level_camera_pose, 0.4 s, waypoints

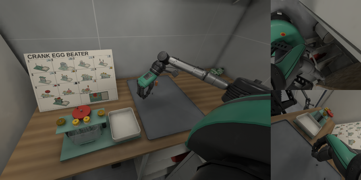R 71 413 447, 0 100 1, -87 1 -49, 6, tips 16 35 124, 24 57 125, 7 55 125, -10 40 61, -21 39 55. L -325 658 -17, 55 -18 81, -6 -98 -18, 96, tips 15 12 123, 21 -106 124, 4 -106 125, -13 -107 122, -28 -104 102. Base. Head -34 36. Camera 1351, 3 64 77, 100 -5 0
R518603362500600501413501451006t500500500i500500500m500500500r500500500l500500500 L419664246555482581494402482096t500500500i500500500m500500500r500500500l500500500 B500500500 E500500

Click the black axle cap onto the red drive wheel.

R496596350500600500413500451000t501517494i498491496m499490495r500500497l500500498
